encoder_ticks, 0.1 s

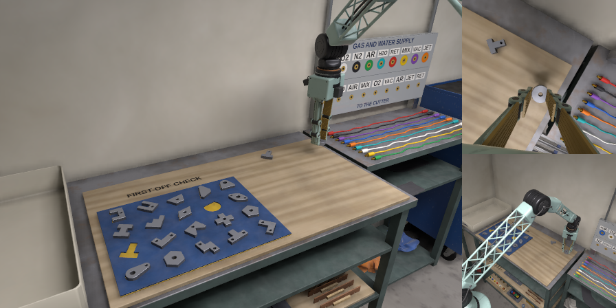R joints 104 51 79 0 49 -31, -198 -900 945, 0 -1 -100, -96 -28 1, 40. Torso joints 154. Base. Camera 714 -21 1485, -45 -77 -45, -86 51 0
3233,2634,2942,2045,2610,1700,40,154,0,0,2048

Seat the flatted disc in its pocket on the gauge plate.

3188,2613,2992,2046,2587,1625,30,154,0,0,2048
